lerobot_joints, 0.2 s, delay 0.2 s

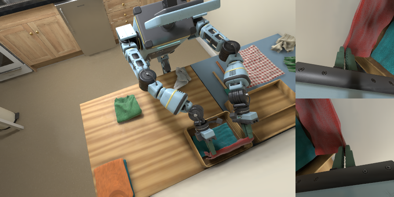R joints 125 4 -97 39 50 -39 -27, 864 -79 961, 88 5 -47, 47 -11 88, 6. L joints 125 12 -96 45 52 -38 -28, 865 135 958, 88 -6 -47, -48 -14 -87, 5. Torso joints 324. Base. Camera 847 -376 1704, -45 13 -88, 36 93 -5
{"right_j1.pos": 125.1, "right_j2.pos": 3.6, "right_j3.pos": -97.0, "right_j4.pos": 39.0, "right_j5.pos": 50.1, "right_j6.pos": -39.5, "right_j7.pos": -26.7, "right_grip.pos": 5, "left_j1.pos": 124.8, "left_j2.pos": 11.9, "left_j3.pos": -95.9, "left_j4.pos": 45.3, "left_j5.pos": 51.5, "left_j6.pos": -37.9, "left_j7.pos": -27.7, "left_grip.pos": 5, "t1.pos": 324.1, "forward.pos": 0.0, "left.pos": 0.0, "turn_left.pos": 0.0}

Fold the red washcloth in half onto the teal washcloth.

{"right_j1.pos": 125.1, "right_j2.pos": 3.6, "right_j3.pos": -97.0, "right_j4.pos": 39.0, "right_j5.pos": 50.0, "right_j6.pos": -39.5, "right_j7.pos": -26.6, "right_grip.pos": 6, "left_j1.pos": 124.8, "left_j2.pos": 11.9, "left_j3.pos": -96.0, "left_j4.pos": 45.3, "left_j5.pos": 51.4, "left_j6.pos": -38.0, "left_j7.pos": -27.6, "left_grip.pos": 6, "t1.pos": 324.1, "forward.pos": -0.1, "left.pos": -0.1, "turn_left.pos": 0.0}
